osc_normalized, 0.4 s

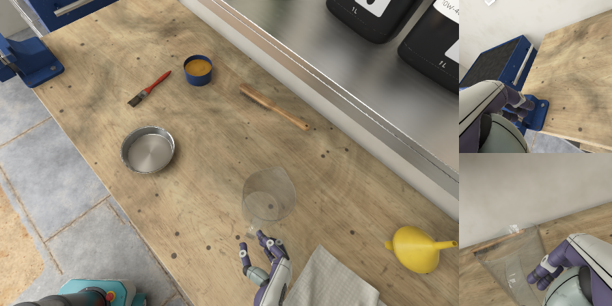R 235 -658 1008, 73 47 -50, 54 -84 0, 29, tips 15 25 122, 21 68 123, 4 69 123, -13 67 120, -28 69 108. L 504 -45 1179, 0 0 -100, -100 0 0, 93, tips 15 10 122, 21 -103 119, 4 -105 123, -13 -106 119, -28 -102 98. Camera 167 -588 1587, 44 -1 -90, 4 -100 3

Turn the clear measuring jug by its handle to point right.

[-0.035, 0.026, 0.007, 0.010, -0.042, -0.446, 0.37, 0.000, 0.000, 0.000, 0.000, 0.000, 0.000, 0.000, 0.000, 0.000, 0.000, 0.006, -0.007, 0.002, 0.009, 0.001, 0.000, 0.000, 0.000, 0.000, 0.000, 0.000, -1.00, 0.000, 0.000, 0.000, 0.000, 0.000, 0.000, 0.000, 0.000, 0.000, 0.000, 0.000, 0.000, 0.000, 0.000, 0.000]
